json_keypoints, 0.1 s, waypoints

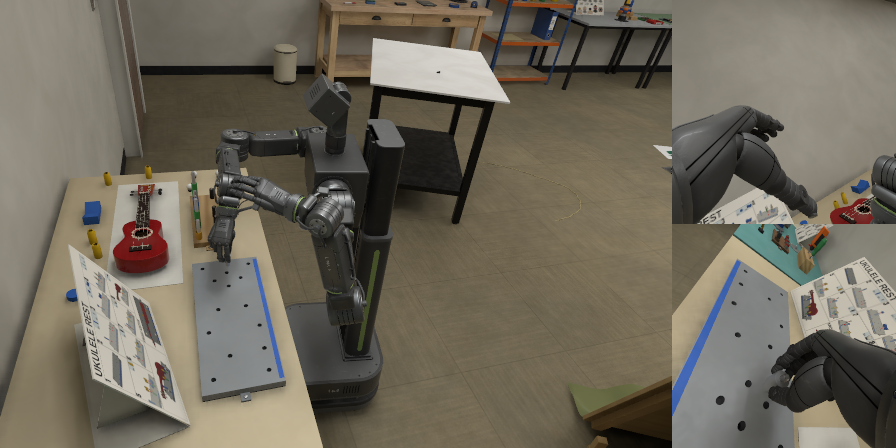R 385 260 941, -1 -1 -100, 29 96 -1, 11, tips 12 27 104, 21 51 106, 5 51 105, -9 36 47, -18 35 43. L 312 383 1233, 56 -63 -53, -67 4 -75, 81, tips 13 10 103, 18 -89 104, 3 -90 105, -11 -90 102, -24 -88 86. Base. Camera 307 1341 1844, -17 -79 -58, -99 14 9
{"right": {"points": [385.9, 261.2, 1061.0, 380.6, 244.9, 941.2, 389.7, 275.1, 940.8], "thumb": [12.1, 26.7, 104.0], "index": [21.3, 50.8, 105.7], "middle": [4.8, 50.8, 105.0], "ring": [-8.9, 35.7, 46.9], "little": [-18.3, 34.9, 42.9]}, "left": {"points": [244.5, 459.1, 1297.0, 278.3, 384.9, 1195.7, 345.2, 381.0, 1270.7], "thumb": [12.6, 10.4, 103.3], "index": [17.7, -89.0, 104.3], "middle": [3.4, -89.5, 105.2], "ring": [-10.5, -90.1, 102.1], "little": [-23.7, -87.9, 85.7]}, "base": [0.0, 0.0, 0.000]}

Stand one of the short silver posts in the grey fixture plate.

{"right": {"points": [383.1, 280.4, 1027.2, 380.3, 270.2, 907.2, 385.8, 290.3, 907.2], "thumb": [16.1, 46.8, 97.0], "index": [18.3, 38.4, 100.9], "middle": [4.6, 43.1, 101.9], "ring": [-9.1, 35.9, 46.5], "little": [-17.7, 34.0, 44.0]}, "left": {"points": [245.6, 458.6, 1297.9, 278.4, 384.4, 1196.1, 345.7, 380.1, 1270.7]}}
